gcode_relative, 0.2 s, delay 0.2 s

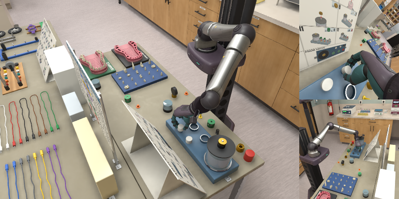R 436 435 76, -1 0 -100, 64 -77 0, 22, tips 15 26 124, 24 64 125, 6 63 126, -10 43 56, -22 42 51. Base. Camera 792 1080 923, -23 -70 -67, -94 35 -5

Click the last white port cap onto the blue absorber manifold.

G91 G1 X-0.5 Y1.1 Z-1.8 A0.0 B0.0 C0.0 S7.2
